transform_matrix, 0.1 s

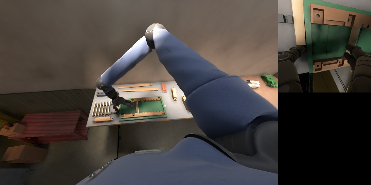R 600 -4 49, -5 -28 -96, -17 -94 28, 130, tips 0 -77 177, 15 76 178, -15 76 178. Base. Head -15 50. Camera 133 -23 835, 61 -16 -77, -26 -97 0
matrix: 0.984 -0.173 -0.047 0.600 -0.179 -0.944 -0.277 -0.004 0.003 0.281 -0.960 0.049; gripper: 0.130; thumb: 0.000 -0.077 0.177; index: 0.015 0.076 0.178; middle: -0.015 0.076 0.178
base: 0.000 0.000 0.000
head: -0.264 0.881

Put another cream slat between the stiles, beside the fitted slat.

matrix: 0.984 -0.174 -0.046 0.610 -0.180 -0.944 -0.277 -0.002 0.005 0.280 -0.960 0.049
